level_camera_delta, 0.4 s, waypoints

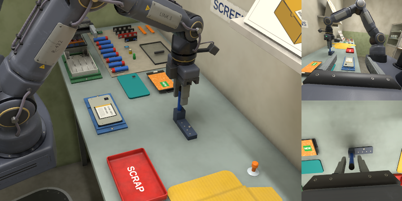R 94 551 801, 0 100 0, 37 0 -93, 36. L -236 477 1053, 37 0 -93, -93 0 -37, 94. Base. Camera 640, 1 58 82, 100 -1 0

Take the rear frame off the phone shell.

R479436503500480500512 B500500500
